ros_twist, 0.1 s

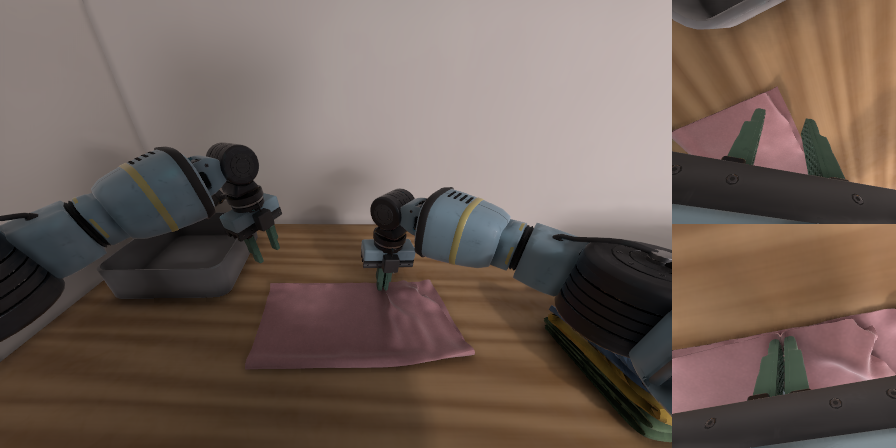R 655 -115 775, 0 0 -100, 3 -100 0, 4. L 669 161 868, 6 -13 -99, 82 -56 12, 40. Base. Head 0 30. Camera 249 0 1182, 87 0 -50, 0 -100 0

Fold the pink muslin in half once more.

right_twist: {linear: {x: -0.001, y: 0.003, z: 0.000}, angular: {x: 0.00, y: -0.01, z: -0.03}}
right_gripper: {position: 0.008}
left_twist: {linear: {x: 0.000, y: 0.000, z: 0.000}, angular: {x: 0.00, y: 0.00, z: 0.00}}
left_gripper: {position: 0.040}
cmd_vel: {linear: {x: 0.000, y: 0.000}, angular: {z: 0.00}}
head: {pan: 0.00, tilt: 0.00}
